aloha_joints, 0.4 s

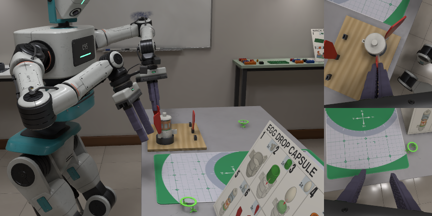R joints 60 56 -57 133 -121 97 68, 439 -225 167, 42 -1 -91, -3 -100 0, 60. L joints 105 49 -108 128 -94 67 34, 390 137 145, 16 -16 -97, -71 -71 0, 3. Torso joints 329. Base. Camera 715 -1294 589, -20 94 -29, 98 20 -1
[1.837, 0.853, -1.892, 2.231, -1.638, 1.174, 0.597, 0.02, 1.051, 0.978, -0.999, 2.317, -2.113, 1.701, 1.183, 0.47, 0.329, 0.000, 0.000, 0.000]

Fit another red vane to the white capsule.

[1.836, 0.854, -1.891, 2.230, -1.636, 1.174, 0.588, 0.19, 1.051, 0.978, -0.999, 2.317, -2.113, 1.701, 1.183, 0.47, 0.329, 0.000, 0.000, 0.000]
